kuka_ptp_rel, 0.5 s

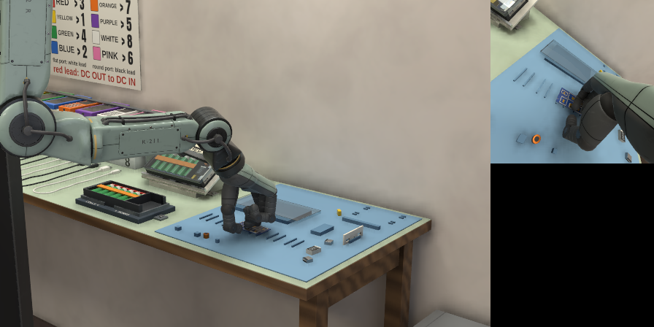R joints -40 -14 102 11 -58 -21, 334 280 4, -3 -7 -100, 52 85 -7, 2, tips 23 40 129, 25 70 125, 8 53 89, -13 48 79. Torso joints 801. Camera 739 -1201 596, -25 93 -28, 96 26 0

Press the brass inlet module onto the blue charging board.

PTP_REL {A1 0.18, A2 -0.02, A3 3.15, A4 0.14, A5 -3.37, A6 0.13}
GRIP(5.4)
SET_index({index_x -1.3, index_y 3.0, index_z 4.0})
